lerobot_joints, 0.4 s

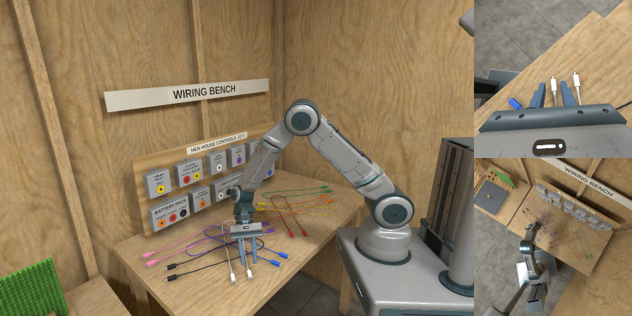R joints 6 38 -7 112 46 55 -149, 496 30 54, -11 56 -82, 98 19 1, 30. Torso joints 517. Base. Camera 445 765 658, 9 -95 -31, -100 -8 -5
{"j1.pos": 6.2, "j2.pos": 38.2, "j3.pos": -6.9, "j4.pos": 112.4, "j5.pos": 45.9, "j6.pos": 55.3, "j7.pos": -149.0, "grip.pos": 27, "t1.pos": 516.6, "forward.pos": 0.0, "left.pos": 0.0, "turn_left.pos": 0.0}

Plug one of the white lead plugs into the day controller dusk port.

{"j1.pos": 6.7, "j2.pos": 39.7, "j3.pos": -6.7, "j4.pos": 111.6, "j5.pos": 45.8, "j6.pos": 54.9, "j7.pos": -150.0, "grip.pos": 27, "t1.pos": 516.6, "forward.pos": 0.0, "left.pos": 0.0, "turn_left.pos": 0.0}
